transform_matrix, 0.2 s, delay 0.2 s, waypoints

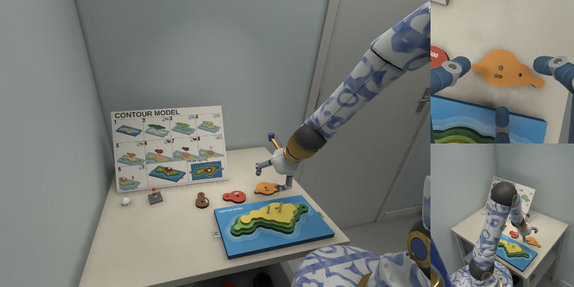R 505 39 89, 54 4 -84, -20 -96 -18, 77, tips 0 -47 146, 40 23 147, -40 23 146. Base. Camera -49 376 529, 86 -21 -46, -23 -97 1
matrix: 0.815 -0.198 0.544 0.505 -0.262 -0.964 0.041 0.039 0.517 -0.176 -0.838 0.089; gripper: 0.077; thumb: 0.000 -0.047 0.146; index: 0.040 0.023 0.147; middle: -0.040 0.023 0.146
base: 0.000 0.000 0.000

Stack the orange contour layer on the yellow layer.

matrix: 0.789 -0.225 0.572 0.513 -0.305 -0.951 0.046 0.038 0.534 -0.211 -0.819 0.086; index: 0.040 0.024 0.147
